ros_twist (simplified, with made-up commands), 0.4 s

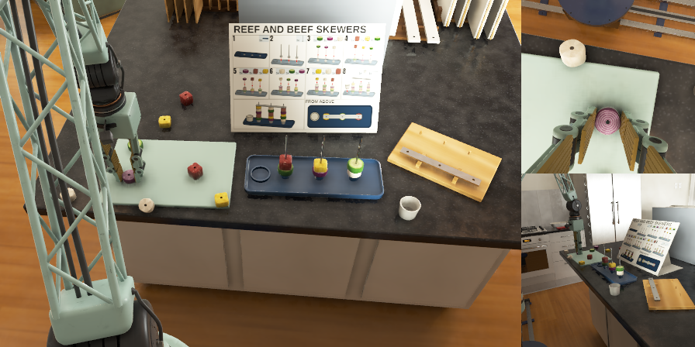R 589 173 38, 0 0 -100, -4 100 0, 38. Camera -220 -251 1018, 65 6 -76, 9 -100 -1

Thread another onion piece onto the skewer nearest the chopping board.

twist: {linear: {x: 0.005, y: -0.042, z: 0.079}, angular: {x: 0.00, y: 0.00, z: 0.00}}
gripper: {position: 0.035}
